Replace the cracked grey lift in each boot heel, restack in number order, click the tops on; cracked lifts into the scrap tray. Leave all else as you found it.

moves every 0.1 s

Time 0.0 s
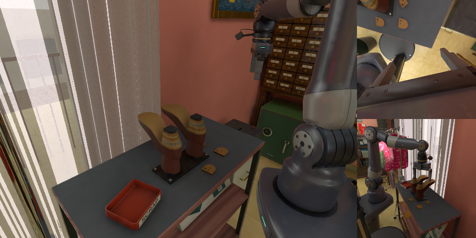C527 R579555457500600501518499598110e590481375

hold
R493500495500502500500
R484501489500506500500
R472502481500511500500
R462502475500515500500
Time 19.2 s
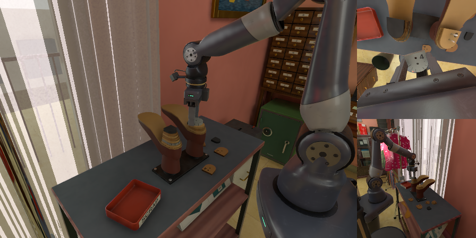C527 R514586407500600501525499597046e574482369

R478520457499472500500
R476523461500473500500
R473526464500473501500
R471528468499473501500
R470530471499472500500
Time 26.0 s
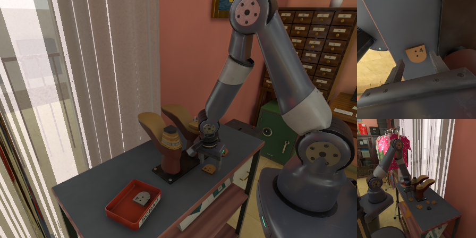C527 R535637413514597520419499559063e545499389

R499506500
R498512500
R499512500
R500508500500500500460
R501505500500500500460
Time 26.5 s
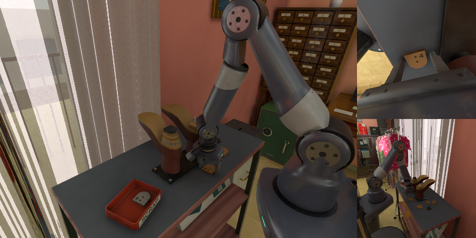C527 R534642414514597520419499559063e542503391

R501502500500500501460
R501501500500500501460
R500500500500500500460
R500500500500500500490
R500500500500500500490
R501500500500500500490
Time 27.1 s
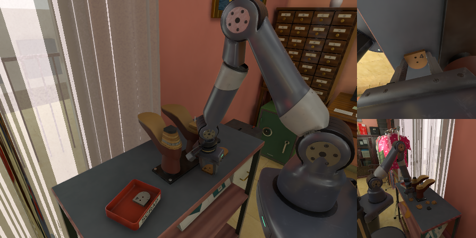C527 R534642414514597520419499559046e541503391

hold
hold
R500495500
R500488500
R501473500
R501459500
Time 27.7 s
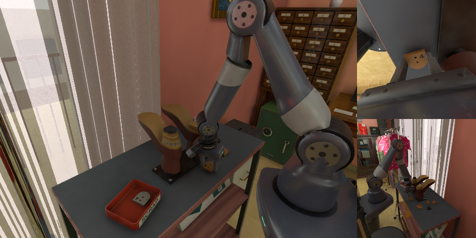C527 R534636414513597520419499559046e546498388

R500451500
R499449502500503500500
R498453504500514500500
R496459507500526500500
R494464509500535500500
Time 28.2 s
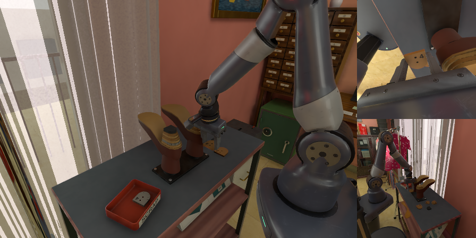C527 R533611415517597517433498574046e564486376

R493467511499540500500
R492469513499541500500
R491470515500542499500
R490473517500542499500
R488476520500542500500
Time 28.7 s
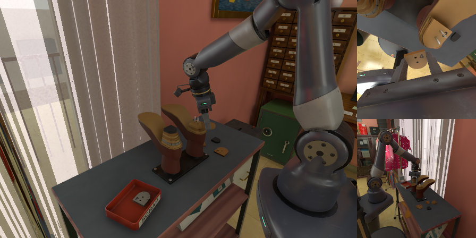C527 R529593423524597499505499600046e566486379

R486480523500542500500
R485486525500540500500
R486497523500533500500
R488506519500525500500
R493509511501514500500
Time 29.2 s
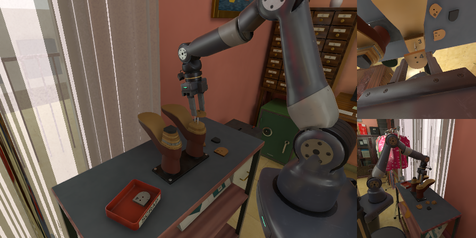C527 R521588435518597484566500575046e561491390

R498507504
hold
hold
hold
hold
R501501499
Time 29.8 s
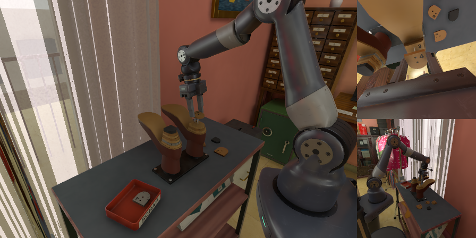C527 R521590436517597484569499572046e560492391

R501503499
R501505500
R501506500
R501506500
R500506500
